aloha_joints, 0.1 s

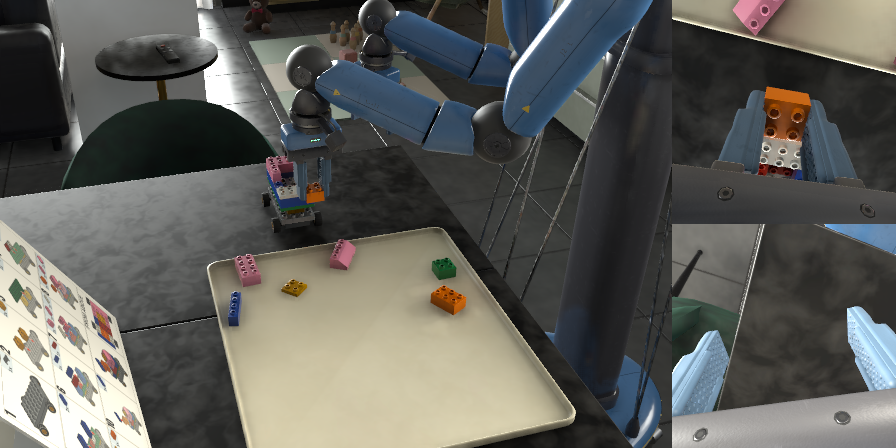R joints 29 -19 130 0 -111 -59, 283 -328 839, 1 -1 -100, -50 87 -1, 94. L joints -31 21 89 0 -110 -56, 489 -30 864, 0 0 -100, 100 6 0, 30. Torso joints 673. Base. Camera 747 1131 1542, -21 -82 -53, -97 26 -1
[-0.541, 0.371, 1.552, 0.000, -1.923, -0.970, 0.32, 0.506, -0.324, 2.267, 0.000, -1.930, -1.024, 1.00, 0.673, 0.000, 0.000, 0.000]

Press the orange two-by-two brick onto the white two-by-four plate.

[-0.593, 0.468, 1.430, 0.000, -1.898, -0.962, 0.00, 0.507, -0.324, 2.268, 0.000, -1.930, -1.025, 1.00, 0.673, 0.000, 0.000, 0.000]
